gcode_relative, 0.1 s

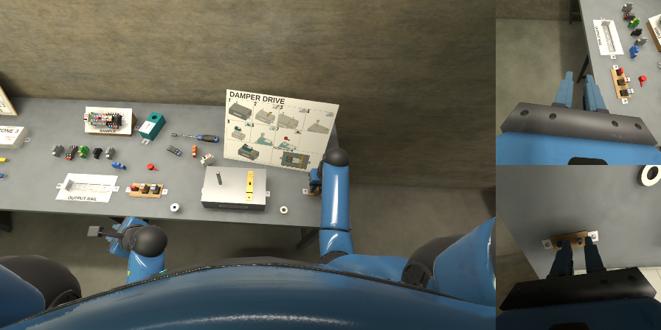R 435 -287 55, -1 0 -100, 11 99 0, 24. L 260 377 204, 26 72 -64, 94 -34 -1, 22. Base. Camera 96 -3 881, 49 -2 -87, -4 -100 0

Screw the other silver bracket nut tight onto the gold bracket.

T1 G91 G1 X0.7 Y-0.2 Z-0.5
